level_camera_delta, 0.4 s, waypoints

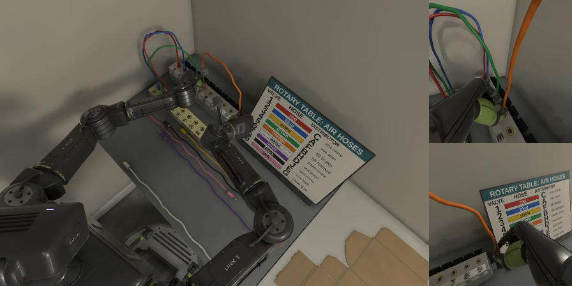R 99 849 493, -6 74 67, 100 0 8, 2, tips 15 35 124, 16 58 125, 7 46 62, -11 43 55, -22 42 50. L -38 906 691, 53 76 38, 57 1 -82, 0, tips 15 -36 124, 16 -54 125, 6 -43 74, -10 -40 65, -21 -39 59. Base. Camera 1034, 1 91 42, 100 -1 0

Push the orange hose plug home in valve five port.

R500500500500500500498t501518493i504482493m500499499r500501500l501500500 L498517498500500500500t503471487i506530485m500500496r500500495l501500497 B500500500
